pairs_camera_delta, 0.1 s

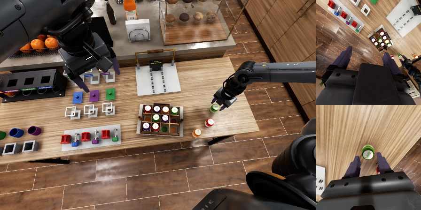R 344 -1 829, 0 41 91, 66 69 -31, 49. L -170 -81 431, 0 40 91, 80 -55 24, 94. Base. Camera 1605, 0 -40 -91

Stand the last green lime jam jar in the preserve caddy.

R: position x=+0 y=+2 z=+5 rotation rx=+0.2 ry=+0.0 rz=+0.0 | L: position x=+0 y=+0 z=+0 | base forward=+0 left=+0 turn_left=+0.0
